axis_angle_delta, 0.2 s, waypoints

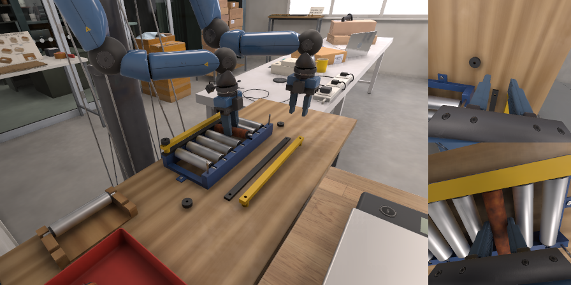R 368 90 54, 11 0 -99, 2 100 0, 30. L 520 289 85, 0 0 -100, 100 -2 0, 34. Base. Camera 766 -497 435, -54 66 -52, 79 61 -4

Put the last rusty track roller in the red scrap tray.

right position: 0.7 0.0 0.4; rotation: 0.01 -1.00 -0.01 2.3; gripper: 1.9
left position: 0.0 0.0 0.0
base: 0.0 0.0 0.0
